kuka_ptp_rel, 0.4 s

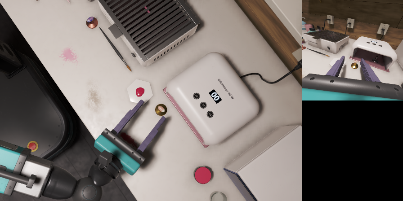R joints -34 74 38 74 -69 80, 423 536 60, -27 90 -35, 96 29 0, 64. Torso joints 549. Camera 477 496 938, -9 7 -99, 58 81 0

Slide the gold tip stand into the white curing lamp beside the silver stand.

PTP_REL {A1 -1.34, A2 -2.51, A3 28.3, A4 1.57, A5 1.71, A6 -2.21}
GRIP(54.0)
